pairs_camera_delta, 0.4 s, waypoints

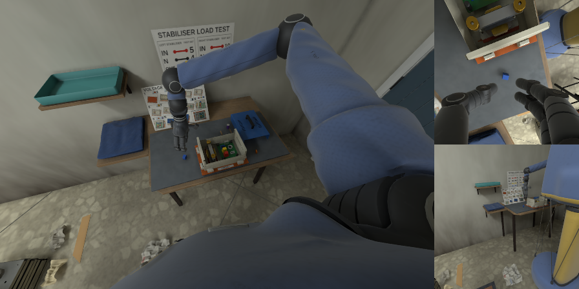R -185 -4 805, -8 65 76, -13 75 -65, 34, tips 0 -29 177, 15 27 178, -15 27 178. Base. Head -17 53. Camera 1585, 0 -60 -80

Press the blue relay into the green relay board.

position x=-18 y=+48 z=+59 rotation rx=+0.1 ry=+5.0 rz=+7.8 grip=+1 thumb thumb_x=+0 thumb_y=+1 thumb_z=+0 index index_x=+0 index_y=+0 index_z=+0 middle middle_x=+0 middle_y=+0 middle_z=+0 | head pan=-0.1 tilt=+0.0
